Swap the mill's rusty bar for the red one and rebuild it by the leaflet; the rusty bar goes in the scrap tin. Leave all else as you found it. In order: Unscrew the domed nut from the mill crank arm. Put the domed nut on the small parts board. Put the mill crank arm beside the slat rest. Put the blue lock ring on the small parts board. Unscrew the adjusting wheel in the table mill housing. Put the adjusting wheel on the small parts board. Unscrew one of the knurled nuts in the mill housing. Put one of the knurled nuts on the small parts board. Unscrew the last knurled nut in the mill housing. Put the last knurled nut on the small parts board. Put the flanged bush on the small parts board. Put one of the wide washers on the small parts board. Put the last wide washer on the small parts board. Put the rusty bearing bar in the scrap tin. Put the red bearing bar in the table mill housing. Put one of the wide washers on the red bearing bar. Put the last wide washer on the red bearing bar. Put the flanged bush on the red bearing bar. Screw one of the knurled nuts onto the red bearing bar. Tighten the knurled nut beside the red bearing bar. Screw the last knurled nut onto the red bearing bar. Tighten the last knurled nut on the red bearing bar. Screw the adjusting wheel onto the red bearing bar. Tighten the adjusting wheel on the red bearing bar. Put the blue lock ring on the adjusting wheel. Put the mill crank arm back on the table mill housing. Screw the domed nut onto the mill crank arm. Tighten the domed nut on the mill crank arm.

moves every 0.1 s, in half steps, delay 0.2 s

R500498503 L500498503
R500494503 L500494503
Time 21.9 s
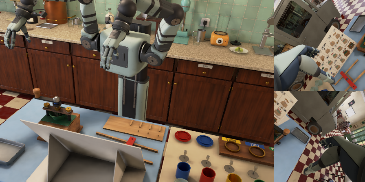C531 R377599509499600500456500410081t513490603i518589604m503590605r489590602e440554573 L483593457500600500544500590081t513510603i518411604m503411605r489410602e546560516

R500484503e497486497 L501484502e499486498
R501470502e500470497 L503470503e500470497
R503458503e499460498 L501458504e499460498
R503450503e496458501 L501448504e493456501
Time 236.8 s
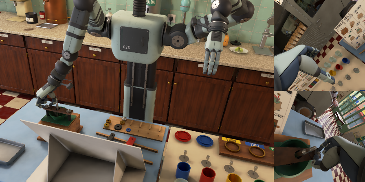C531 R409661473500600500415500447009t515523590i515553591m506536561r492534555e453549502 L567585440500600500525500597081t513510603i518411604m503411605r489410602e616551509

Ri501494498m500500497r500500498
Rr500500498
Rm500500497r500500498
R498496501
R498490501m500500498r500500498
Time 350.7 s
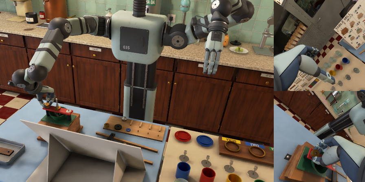C531 R410656473500600501553499585017t509523604i522552606m505553605r492536547e426576498 L567585440500600500525500597081t513510603i518411604m503411605r489410602e616551509

Rt499499500m500501500
Ri499501499m500501499
R500500503t501499500m500501500
Rt501495499i500505499m500505499
Rt503493500i500511500m500507500r500499504
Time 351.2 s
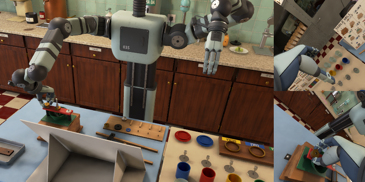C531 R410656473500600501553499585021t507522605i522554606m506556606r492536547e426576498 L567585440500600500525500597081t513510603i518411604m503411605r489410602e616551509

Rt503494500i498512499m500507500r500498505
Rt503497500i498506500r500498507
Rt502499500i499501500
Rt502500500i500498500r500500503
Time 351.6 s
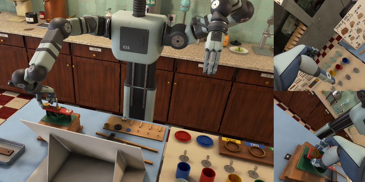C531 R410656473500600500553499585034t510516604i521563605m506562605r492535550e426577498 L567585440500600500525500597081t513510603i518411604m503411605r489410602e616551509

R500488503498494501500r500500502
R500468503498486501500
R502446506500466500500
R508424506502440499500
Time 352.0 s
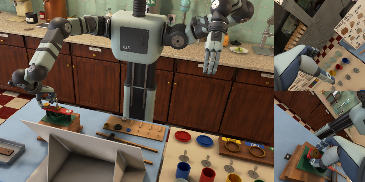C531 R410654473500600500550500586036t512515604i520563605m506563606r492534555e428574498 L567585440500600500525500597081t513510603i518411604m503411605r489410602e616551509

R522422507502418499500
R542438511499404498500
R554464513499398498500
R560490514500396500500e565430531
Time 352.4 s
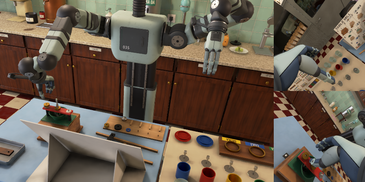C531 R412641474500600500512500599035t512515604i520563605m506563606r492534555e438561498 L567585440500600500525500597081t513510603i518411604m503411605r489410602e616551509

R560508514502396499500
R559516512502396499500
R553520512499396498500
R550522512499396498500
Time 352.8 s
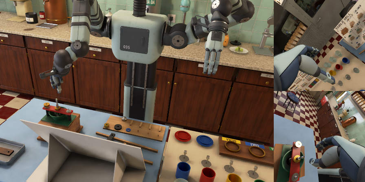C531 R425637476500600500438500578035t512515604i520563605m506563606r492534555e452544506 L568585440500600500525500597081t513510603i518411604m503411605r489410602e616551509

R549524513500396497500e527478524
R545526511499396498500e505486514
R542528508499396498500e499492508
R542530508499396498500e500498503
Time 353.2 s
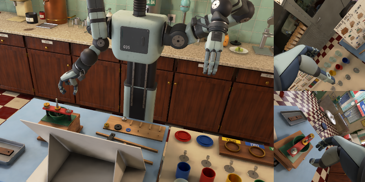C531 R438643478500600501400500500035t512515604i520563605m506563606r492534555e460536513 L568585440500600500525500597081t513510603i518411604m503411605r489410602e616551509

R542532508499396498500
R542532508499396498500
R539530508499404498500
R531528508499418498500e427518487
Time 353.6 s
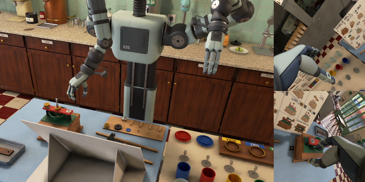C531 R447650480499600501430500428035t512515604i520563605m506563606r492534555e458537512 L567585440500600500525500597081t513510603i518411604m503411605r489410602e616551509

R526526509500428497500e403524492
R528526507500432497500
R527526506499434498500
R524526506499434498500
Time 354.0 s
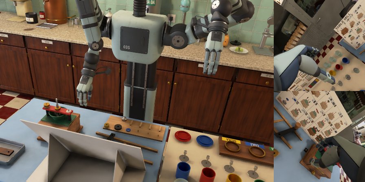C531 R455656481500600501484501401035t512515604i520563605m506563606r492534555e437542510 L567585440500600500525500597081t513510603i518411604m503411605r489410602e616551509

R527528506499430498500
R532534506499424498500e430558505
R538538507499416498500
R548548509500408500500
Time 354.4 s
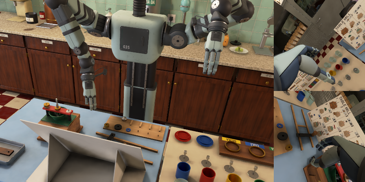C531 R460661482500600500528500404035t512515604i520563605m506563606r492534555e418552513 L567585440500600500525500597081t513510603i518411604m503411605r489410602e616551509

R555558511500400500500
R552564510499412498500
R540564510499434498500
R522554507500460500500
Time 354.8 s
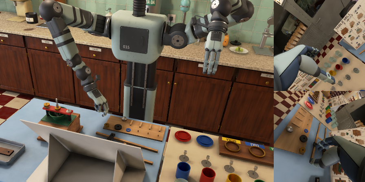C531 R470672483499600500582501443035t512515604i520563605m506563606r492534555e416563508 L567585440500600500525500597081t513510603i518411604m503411605r489410602e616551509

R507538505500482500500
R498520504499494498500
hold
R498500501500500500500
